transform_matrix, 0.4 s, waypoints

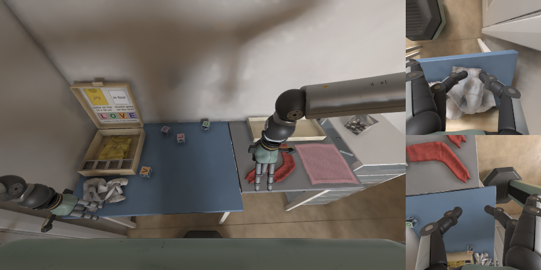R 408 -215 1061, -1 0 -100, -100 0 1, 42, tips 0 -31 145, 23 99 132, 0 29 146, -23 101 131. L 285 560 863, 3 0 -100, 14 99 0, 20, tips 0 20 145, 23 -99 132, 0 -18 146, -23 -97 134. Base. Head 0 52. Camera 129 2 1617, 61 0 -79, 0 -100 0
right matrix: 0.000 -1.000 -0.007 0.408 -1.000 0.000 -0.004 -0.215 0.004 0.007 -1.000 1.061; gripper: 0.042; thumb: 0.000 -0.031 0.145; index: 0.023 0.099 0.132; middle: 0.000 0.029 0.146; ring: -0.023 0.101 0.131
left matrix: -0.990 0.138 0.031 0.285 0.138 0.990 -0.001 0.560 -0.030 0.004 -1.000 0.863; gripper: 0.020; thumb: 0.000 0.020 0.145; index: 0.023 -0.099 0.132; middle: 0.000 -0.018 0.146; ring: -0.023 -0.097 0.134
base: 0.000 0.000 0.000
head: 0.000 0.909

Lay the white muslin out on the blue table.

right thumb: 0.000 -0.030 0.144; index: 0.023 0.102 0.129; ring: -0.023 0.103 0.129
left matrix: -0.988 0.150 0.041 0.288 0.150 0.989 -0.002 0.560 -0.041 0.004 -0.999 0.850; thumb: 0.000 0.021 0.145; index: 0.023 -0.103 0.128; ring: -0.023 -0.102 0.129
head: 0.000 0.910
